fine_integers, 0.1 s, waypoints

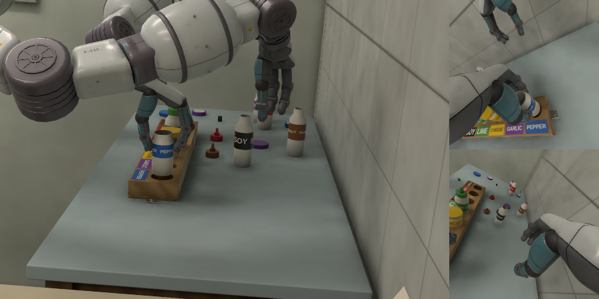R 878 -2 218, 0 0 -100, 23 97 0, 64, tips 22 16 154, 34 100 155, 9 100 155. L 650 -36 121, 0 -1 -100, -90 -44 0, 40, tips 21 -27 153, 34 -88 154, 9 -88 154. Base. Camera 1040 -1432 554, -17 94 -29, 98 20 7
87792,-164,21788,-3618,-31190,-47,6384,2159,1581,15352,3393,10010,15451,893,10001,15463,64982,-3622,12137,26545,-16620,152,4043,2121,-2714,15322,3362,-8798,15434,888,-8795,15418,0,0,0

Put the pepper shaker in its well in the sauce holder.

87767,-106,21776,-3645,-31163,-85,6420,2170,1524,15352,3390,10060,15451,890,10009,15462,64932,-3585,10368,26805,-16376,157,2623,2265,-4053,15008,3329,-8127,15254,914,-8106,15231,40,-2,-2
